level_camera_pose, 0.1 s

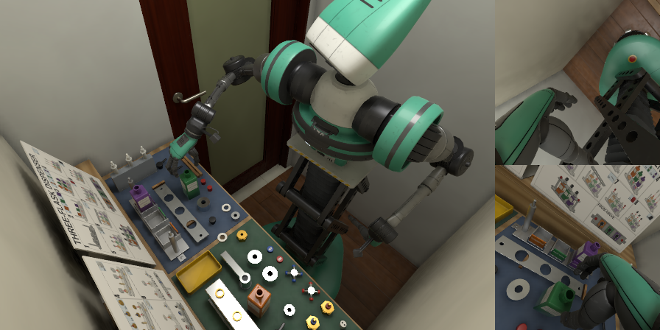R -222 835 711, -1 100 0, -82 0 -57, 65, tips 15 7 125, 24 87 126, 7 87 125, -10 41 66, -22 39 60. L 411 1012 568, -25 56 79, -64 -71 30, 96, tips 15 12 123, 21 -106 124, 4 -106 125, -13 -107 122, -28 -104 102. Base. Camera 1846, 0 76 66, 100 0 0
R445709428499600500418500443065t500500500i500500500m500500500r500500500l500500500 L603753392475556579436429530096t500500500i500500500m500500500r500500500l500500500 B500500500

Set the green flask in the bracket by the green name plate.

R444714428499600500418500443065r500499500
